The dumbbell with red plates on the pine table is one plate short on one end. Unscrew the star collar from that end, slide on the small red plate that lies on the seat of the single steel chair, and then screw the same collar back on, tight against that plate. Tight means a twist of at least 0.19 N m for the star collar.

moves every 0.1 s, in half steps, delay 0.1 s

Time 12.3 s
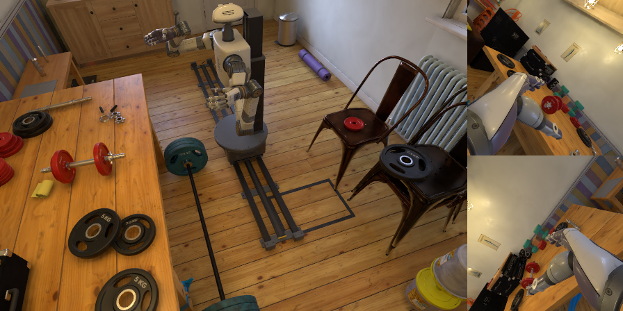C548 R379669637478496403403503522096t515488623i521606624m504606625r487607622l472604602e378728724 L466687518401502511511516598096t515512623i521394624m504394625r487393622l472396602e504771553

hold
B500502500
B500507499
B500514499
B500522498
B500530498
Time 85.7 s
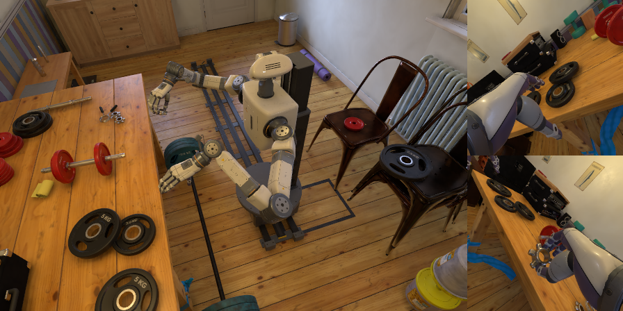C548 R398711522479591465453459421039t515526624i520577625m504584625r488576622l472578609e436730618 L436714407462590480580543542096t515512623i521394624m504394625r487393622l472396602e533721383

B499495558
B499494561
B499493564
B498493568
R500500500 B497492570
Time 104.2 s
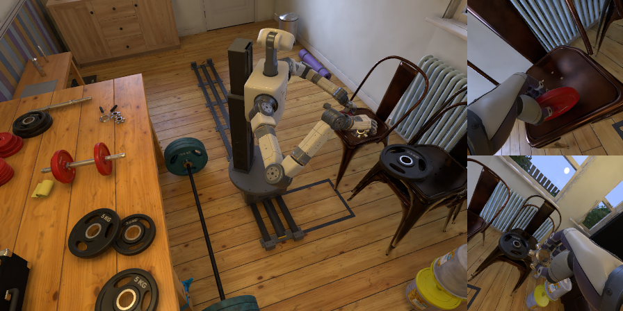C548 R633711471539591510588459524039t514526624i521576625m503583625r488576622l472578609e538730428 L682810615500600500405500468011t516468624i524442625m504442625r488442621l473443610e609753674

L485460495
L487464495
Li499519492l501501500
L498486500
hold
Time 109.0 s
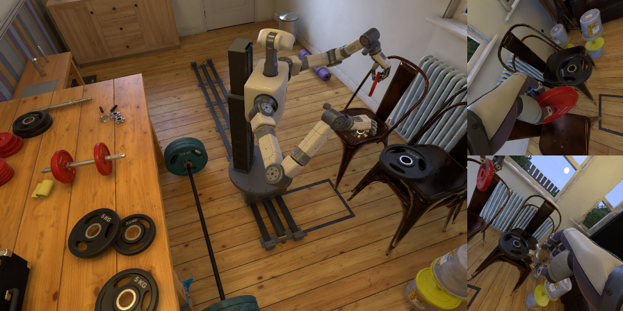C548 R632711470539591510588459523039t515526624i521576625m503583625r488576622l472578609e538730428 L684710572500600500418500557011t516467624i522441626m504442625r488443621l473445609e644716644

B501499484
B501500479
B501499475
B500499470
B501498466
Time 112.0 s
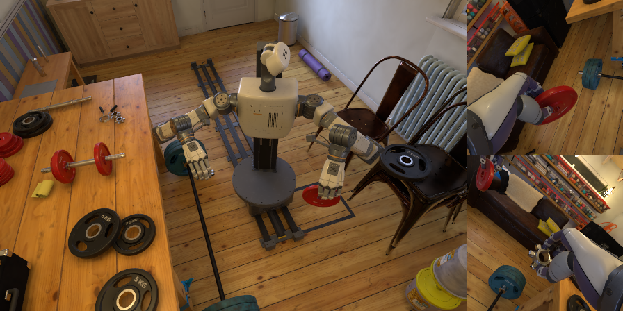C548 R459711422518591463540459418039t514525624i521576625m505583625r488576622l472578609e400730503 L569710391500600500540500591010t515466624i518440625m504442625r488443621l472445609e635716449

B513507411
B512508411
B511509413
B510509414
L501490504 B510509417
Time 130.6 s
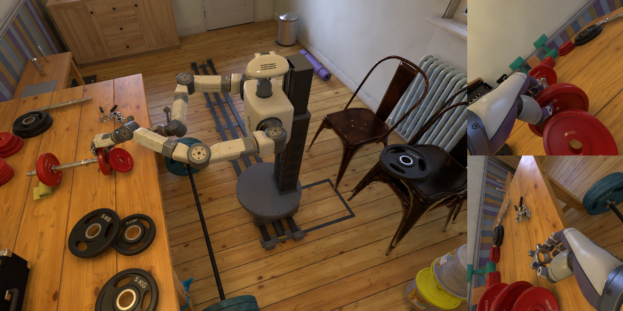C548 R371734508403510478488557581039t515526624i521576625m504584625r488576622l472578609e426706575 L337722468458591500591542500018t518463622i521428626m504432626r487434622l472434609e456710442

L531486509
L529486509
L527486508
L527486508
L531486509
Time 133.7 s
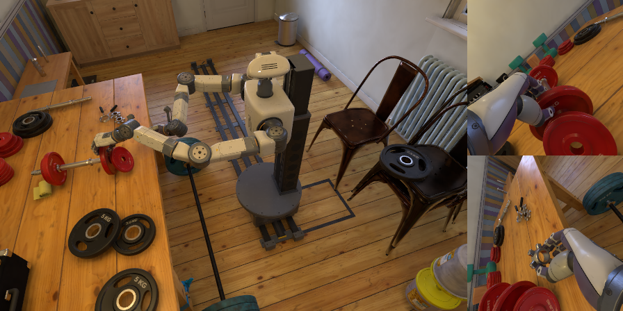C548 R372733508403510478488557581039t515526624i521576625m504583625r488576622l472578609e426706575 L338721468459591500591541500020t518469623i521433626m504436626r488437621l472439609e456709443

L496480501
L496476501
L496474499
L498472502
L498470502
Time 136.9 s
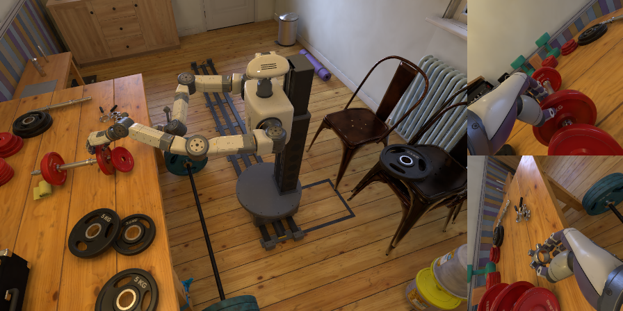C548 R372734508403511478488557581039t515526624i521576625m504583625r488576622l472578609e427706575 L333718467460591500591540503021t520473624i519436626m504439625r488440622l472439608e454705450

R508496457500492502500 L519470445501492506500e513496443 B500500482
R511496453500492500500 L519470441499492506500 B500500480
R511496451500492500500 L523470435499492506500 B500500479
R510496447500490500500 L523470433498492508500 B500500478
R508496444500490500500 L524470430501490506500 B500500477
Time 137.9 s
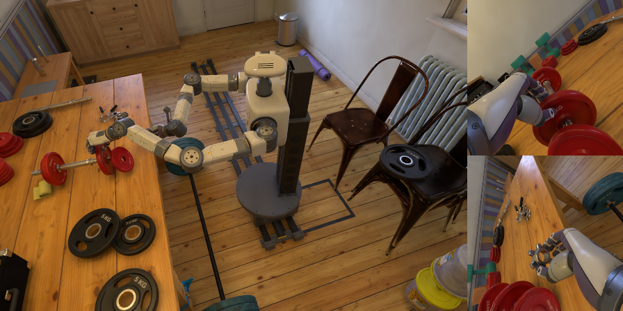C548 R371734508403510478488557581039t515526624i521577625m504584625r488576622l472578609e436706574 L333718467460591500591540503021t520473624i519436626m504439625r488440622l472439608e448709437

R510496455500492500500 L521470443501492506500 B500500481
R509496461500492502500 L517470451499492506500e519494461 B500500483
R507496467500494502500 L516472456498494508500e514490464 B500500485
R506496475500494500500 L514472464500496508500 B500500488
R506498481 L512472474501496506500 B500500492
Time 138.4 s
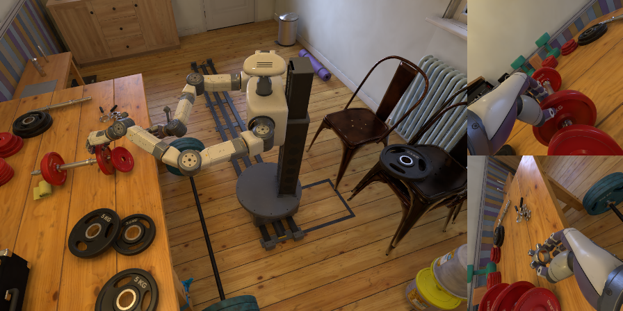C548 R371734508403510479488557581039t515526624i521577625m504584625r488576622l472578609e439706573 L333718467459591500591541503021t520473624i519436626m504439625r488440622l472439608e446710434

R505494487 L508470483 B500500494
L506470491
hold
hold
hold
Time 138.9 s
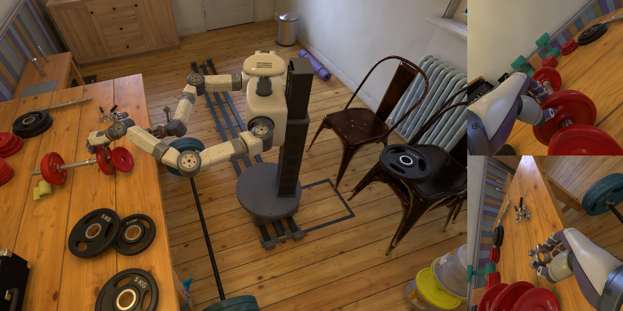C548 R371733508403511479488557581039t515526624i521577625m504584625r488576622l472578609e440707573 L333718467459591500591541503020t520473624i519436626m504439625r488440622l472439608e446711433

L504496501500500500500
R504496501 L500496500
L496494499
L488494497
L484494496
L486494497
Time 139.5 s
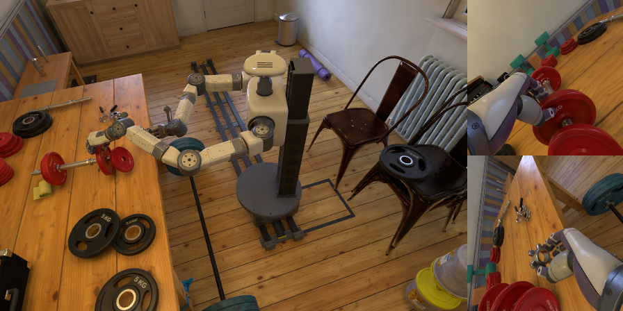C548 R372733508403511479488557581039t515526624i521577625m504584625r488576622l472578609e440707573 L333718467461592500592539503020t520472624i519436626m504438625r488440622l472439608e445711434

L486494497
L484494496
L483494494
L502502500500500500500
L504502501
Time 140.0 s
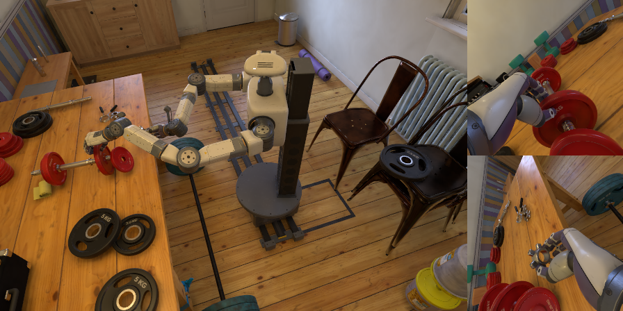C548 R372733508403510479488557581039t515526624i521577625m504584625r488576622l472578609e440707573 L331718467461592500592538503021t520474624i519437625m504439625r488441621l472439608e444710437

R498502500
Lt500465485i501519492m501508496r500505498
hold
hold
L500500500500500500500
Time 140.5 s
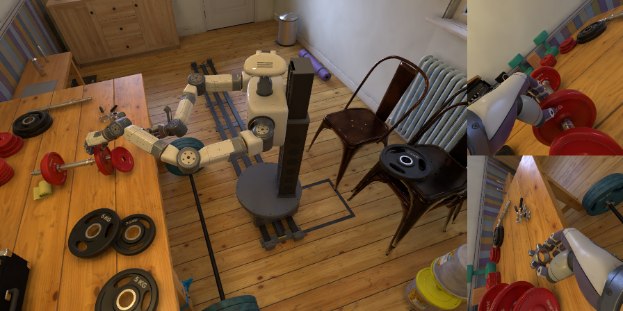C548 R372733508403511479488557581039t515526624i521577625m504584625r488576622l472578609e440707573 L331718467462593500593538503020t520472624i521436625m505438625r487441621l472439608e444710436

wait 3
Lt499474491i499514495m500506497r501503499
Lt500492498i500504499m500502499r500501500
Lt500501500i500499500m500499500r500499500l500499500
Lt500503500i501497500m500497500r500496500l500496500
Lt499504500i500494500m500493500r500493500l500493500
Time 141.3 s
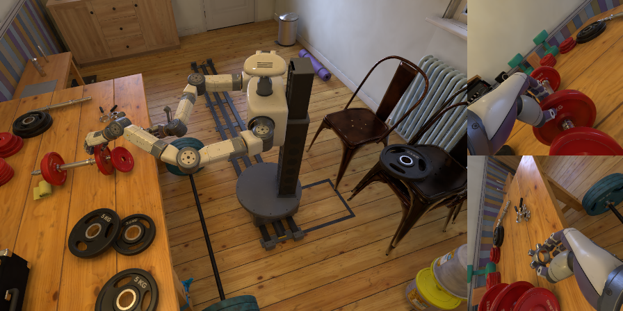C548 R372733508403511479488557581039t515526624i521577625m504584625r488576622l472578609e440707573 L331718467463593501593537503024t520475624i520434625m505437625r487440622l472439608e444710436

Lt497505500i500492500m500491500r500490500l500489501
Lt496503500i500496500r500491500l500491501
Lt495501500l500494500
L498504498500498502500t495498499
L500508498497498514500t495497499m499500500
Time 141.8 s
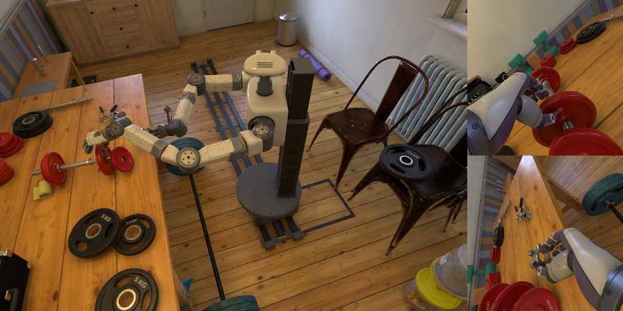C548 R372733508403511479488557581039t515526624i521577625m504584625r488576622l472578609e440707573 L331718467462593500593538503039t517482625i521428625m505428625r488428622l472427609e444710436

L502514498497496524500t496496499
L505520497496496528500t496495500
L504522499496496528500t499499500i500505500m500504500r500505500l500506500
L506522501496496528500t501499500
L504520501496496526500i500505500m500504500r500505500l500505500
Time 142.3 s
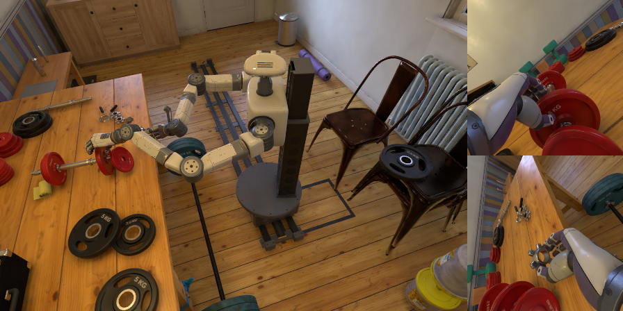C548 R372733508403510479488557581039t515526624i521577625m504584625r488576622l472578609e440707573 L332720467445583496583555504037t513482624i521431625m504430625r488430622l472429609e447717430

L502514500498498516500i500505500m500504500r500505500l500505500
Lt501499500i500501500m500504500r500505500l500505500
Lm500504500r500505500l500505500
Lm500504500r500505500l501505500
Lm500504500r500505500l501505500
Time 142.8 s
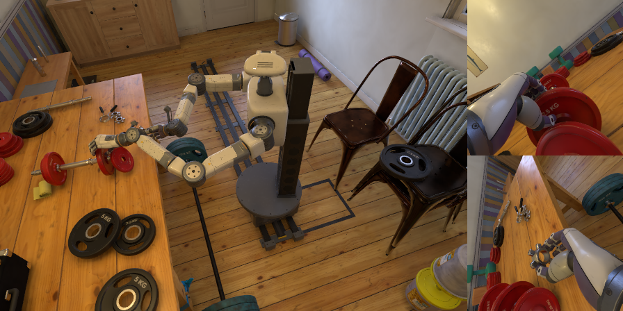C548 R372733508403510479488557581039t515526624i521577625m504584625r488576622l472578609e440707573 L333722467437578494578563505035t515484624i521432626m504436625r488438622l472437609e449722427

L496504499m500504500r500505500l500505500
L496498499m500504500r500505500l500499500
L496494499m500505500r500501500
L494490499m500505500r500499499
L494486499t500487499i500504499m500501499r500500499l500501500
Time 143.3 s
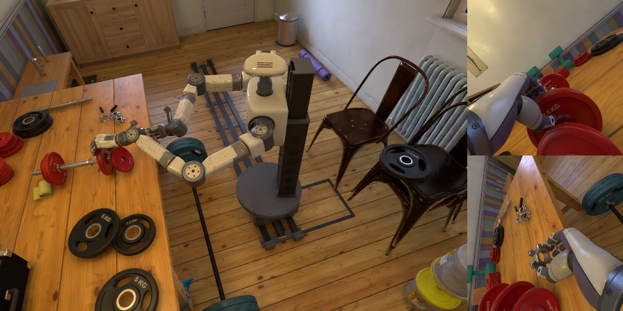C548 R372733508403511479488557581039t515526624i521577625m504584625r488576622l472578609e440707573 L332721467438578494578562504034t515487624i521433626m504442626r487443622l472438609e449721427

L492482498t501479497i500508498m500501498r500501499l500501500
L490482498t500484498i500504499m500498499r500501500
Rt502531488m502479494 L488486497t500487499i500501500m500501500
L488484497t500486498m501502499
L486486497t500484498i500502499
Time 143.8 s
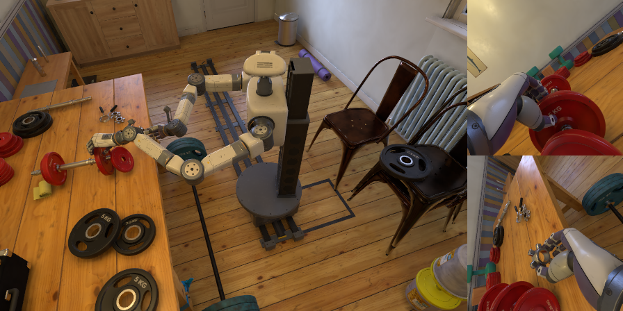C548 R372733508403511479488557581039t515526624i521577625m504584625r488576622l472578609e440707573 L330719467438579494578562505033t516486625i521436625m504441626r487442622l472439609e448720429

L484488496t499482498i500503499r500502499
L482492496t499481497m500502499l500501500
L483494494t499482498i500499500m500501500
Lt499482498i500499500m499499500
Lt500482499m499500500
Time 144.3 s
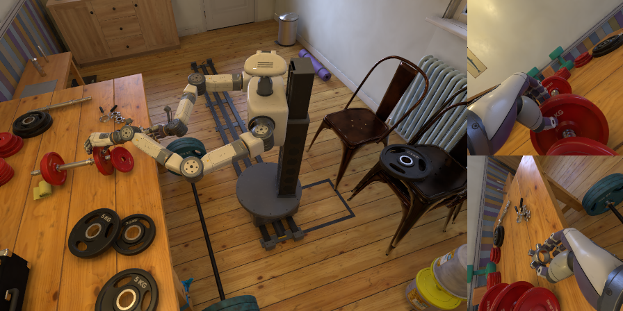C548 R372733508403510479488557581039t515526624i521577625m504584625r488576622l472578609e440707573 L328718466438579495578562505037t515492625i521437624m504443625r487443621l472440609e447719431

hold
L491500496m500501500
hold
hold
L498502500500500500500
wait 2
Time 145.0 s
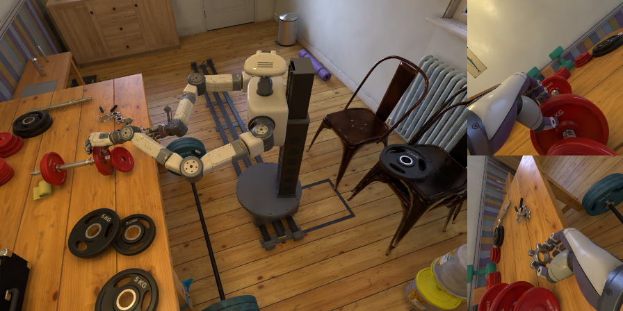C548 R372733508403510479488557581039t515526624i521577625m504584625r488576622l472578609e440707573 L328718467439579495579561505036t515491625i521437624m504443625r487443621l472440609e447718431

hold
Lt500484498
Lt500486499
L498502498500500498500t500495500
L502506498502500492500t500501500i500499500m500499500r500499500l500499500
L506508499503502488500t500503500i500497500m500497500r500497500l500497500
L510510502503502488500t500505500i500495500m500496500r500496500l500495500
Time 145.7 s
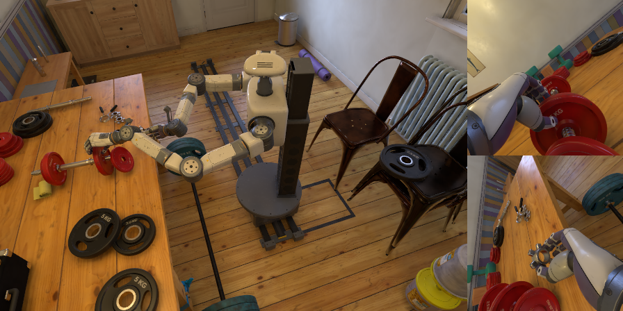C548 R372733508403511479488557581039t515526624i521577625m504584625r488576622l472578609e440707573 L329718466441580495580560505035t516489625i521437624m504442625r487443621l472440609e447718431

L510512500503502488500
L506516499503500486500i500498500m500498500l500498500
L504518499504502484500t500495500i500497501m500490500r500490500l500491500
L504518501504502482500t499490499i500500501m500497500r500498501l500499500
L504520501504502482500t499490500i500502501m500504501r500504500l500505500
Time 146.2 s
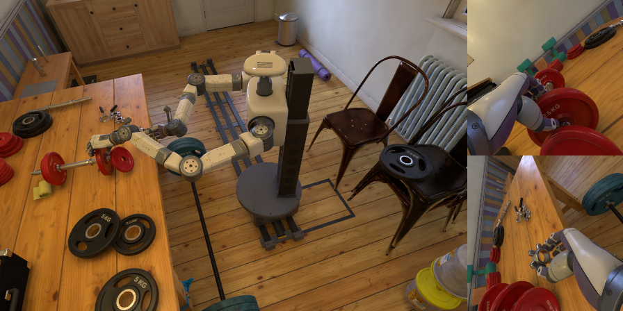C548 R372733508403511479488557581039t515526624i521577625m504584625r488576622l472578609e440707573 L331722467450587498587550505045t516494625i521432624m504436625r487437621l472434609e447717431

L504522501504502482500t500489499i500504500m500504500r500505500l500505500
L502516500503502488500t500492500i500505500m500505500r500506500l500505500
L500512500t501493500i500505500m500506500r500505500l500505500
Lt500500501i500504500m500505500r500505500
Lt500501500m500506500r501506500l500506500
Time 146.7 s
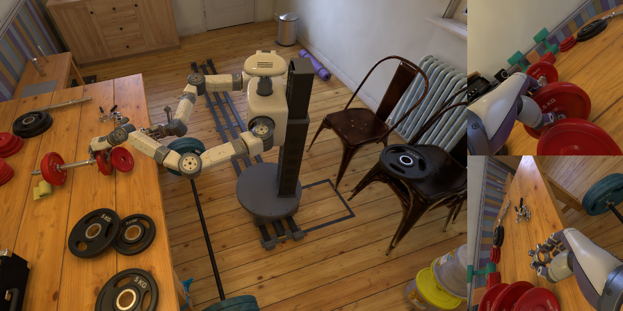C548 R372733508403510479488557581039t515526624i521577625m504584625r488576622l472578609e440707573 L332726467461592502592539505025t515478624i521436625m504440625r487441622l472439609e446716433

Lt501487497i500505498m501503498r501502499l500502500
L500506500t503472492i500511496m501505497r501502499
Lt504460485i499517493m501508495r500501499
Lm500510495r500505498l501501499
Lt504462485i499519493m500511495l502504499
Lr501506497
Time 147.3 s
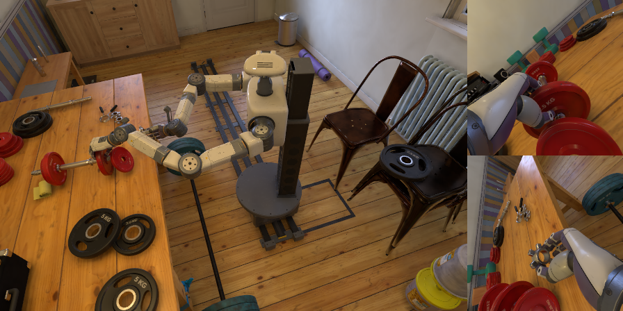C548 R372733508403510479488557581039t515526624i521577625m504584625r488576622l472578609e440707573 L332726467461592501592539505020t515475624i520438625m504442625r487443622l472441609e446716433

Ll501503499
L498500500l501503499
L498494500498500502500
L498486502497502503500
L498478502
L498472500
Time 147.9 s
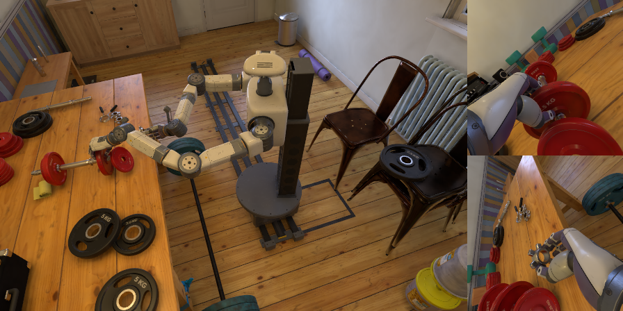C548 R372733508403511479488557581039t515526624i521577625m504584625r488576622l472578609e440707573 L332726467462593501593538503020t516476624i521439625m503443625r488444621l472443609e445715434

L498466500t502461484i499517493r500504499
L498462502
L496458501t503460484i499517493
L494456501501500506500r501504498
L494458499
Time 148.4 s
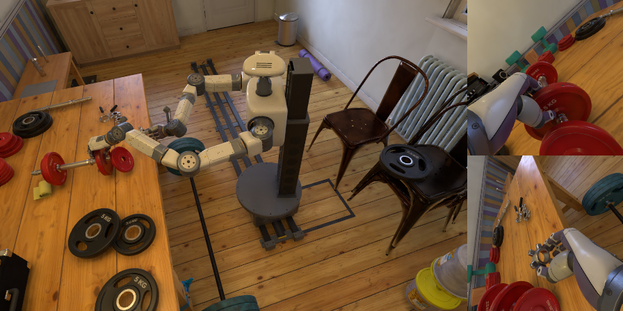C548 R371734508403511479488557581039t515526624i521577625m504584625r488576622l472578609e440707573 L331725467463593501593537504020t517477625i521440625m503443625r487445622l473444609e445714435

L490462500
L488462499
L488460499
L488460499
L490448498
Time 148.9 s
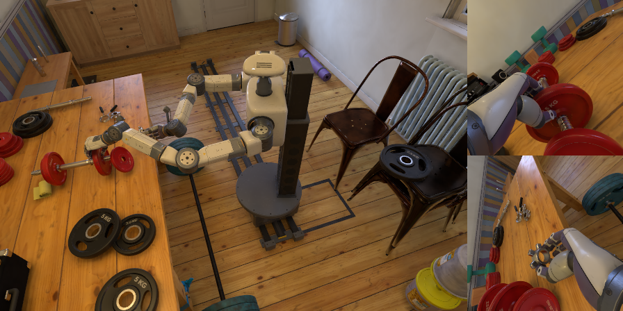C548 R371734508403511479488557581039t515526624i521577625m504584625r488576622l472578609e440707573 L328724466464593501593536504020t518478625i521440625m503444625r488445621l473444609e443712439

L492452500
L494458501
L496468501
hold
hold
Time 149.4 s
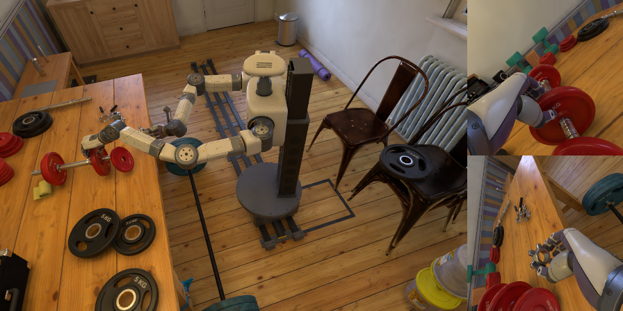C548 R371734508403511479488557581039t515526624i521577625m504584625r488576622l472578609e440707573 L326721465464593501593536504021t519478625i521440625m503444625r488445621l473444609e442710442

hold
L498468502
L496466501
L492464500
L490462500
L490462500
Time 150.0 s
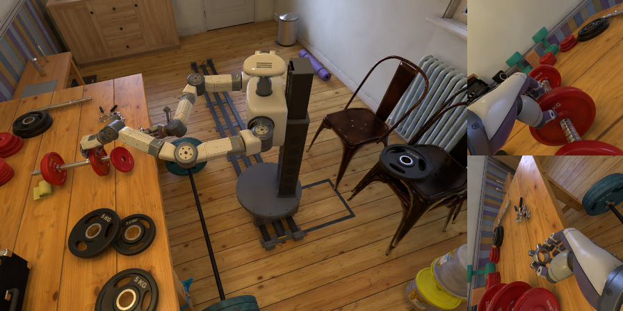C548 R371734508403511479488557581039t515526624i521577625m504584625r488576622l472578609e440707573 L324721465464593501593536504021t519478625i521440625m503444625r488445621l473444609e442709444

L488462499500500510500
L486464499
L484464498
L488464499
L490464500498500510500
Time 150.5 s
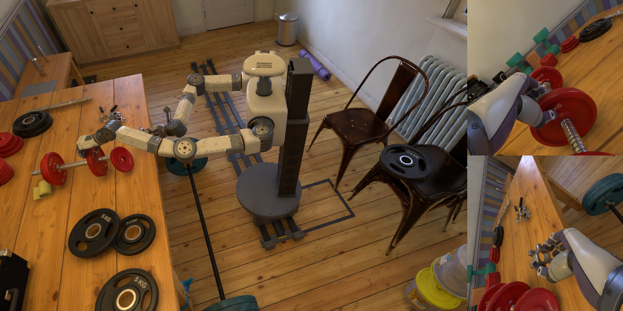C548 R371734508403511479488557581039t515526624i521577625m504584625r488576622l472578609e440707573 L321721464463593501593537504021t519478625i521441625m503444625r488445621l473445609e440706449

L490464500
L490464500
L492464500
L494464501
hold
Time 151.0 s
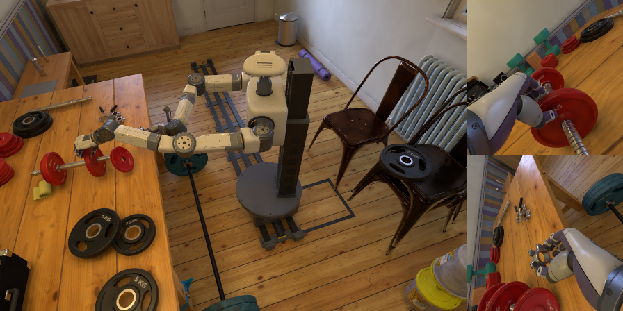C548 R372733508403511479488557581039t515526624i521577625m504584625r488576622l472578609e440707573 L319720464462593500593538504021t519479625i521441625m503444625r488445621l473445609e440704454

hold
hold
L502464502501496513500
L505464503501494515500
L507462504498500518500
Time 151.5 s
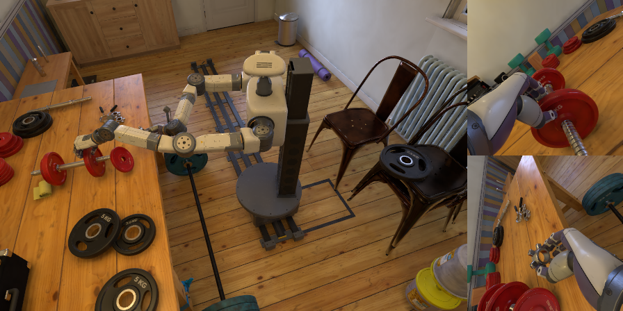C548 R371734508403511479488557581039t515526624i521577625m504584625r488576622l472578609e440707573 L319720464461592500592539505022t519479625i521441625m503444625r488445621l473445609e440704454

L509462504494506517500
L509460504
L509460504500500510500e504490480
L511464505503498507500
L513472505501500504500
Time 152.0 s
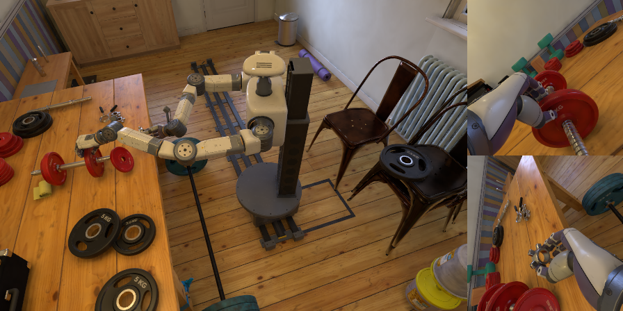C548 R371734508403511479488557581039t515526624i521577625m504584625r488576622l472578609e440707573 L320719464456590499590544504021t519479625i521441625m503444625r488445621l473445609e441708446

L513478505502502500500
L517486506503502497500
L523490505501504496500
L525496506498504498500
L524498503498504498500t500463485i499519492m502511495
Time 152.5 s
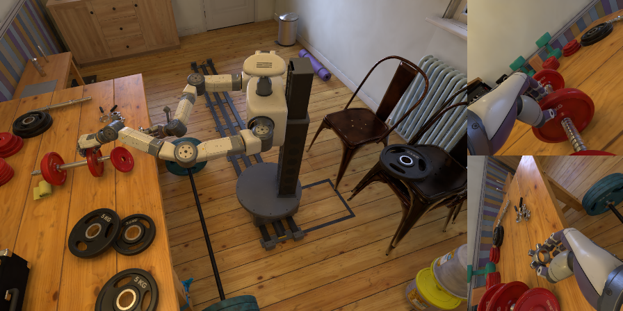C548 R372734508403511479488557581039t515526624i521577625m504584625r488576622l472578609e440707573 L323719465459591501591541502019t519475624i521439625m503443626r488444621l473445609e442708444

L523498505498504498500
L527498506t500467486i500523490m501514493r501507497
L531500507
L533498507500500500500t499469486i499524491m501514493r501507497
L537498510
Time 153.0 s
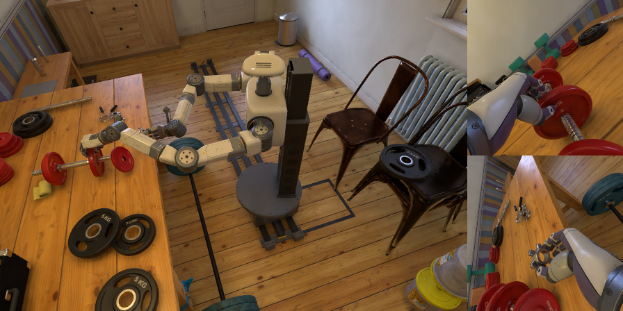C548 R371734508403511479489557581039t515526624i521577625m504584625r488576622l472578609e440707573 L326719464459591501591541501017t521467623i524432627m503437627r487439623l473445609e443710438

L536496512
L537496510r501510496
L535496510
L533496509
L531496507
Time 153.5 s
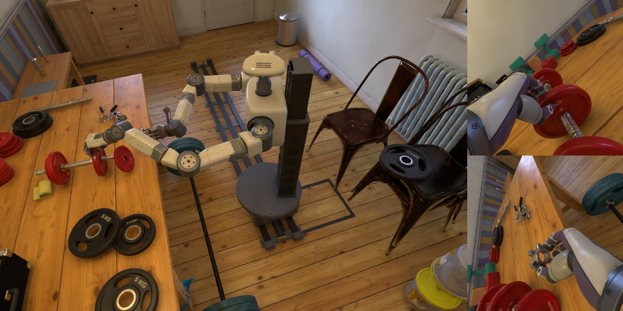C548 R371734508403511479489557581039t515526624i521577625m504584625r488576622l472578609e440707573 L331719465459591500591541500017t521464622i521430627m504434628r487437623l473445609e445712434

L529496507
L527496508
L525496508
L523496507
L523496507
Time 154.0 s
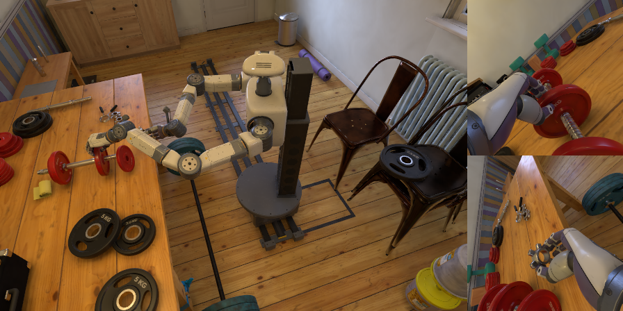C548 R371734508403511479489557581039t515526624i521577625m504584625r488576622l472578609e440707573 L333720466459591501591541500017t521464622i521430627m504434628r487437623l473445609e447713431

hold
hold
hold
hold
L519496506
L519496506
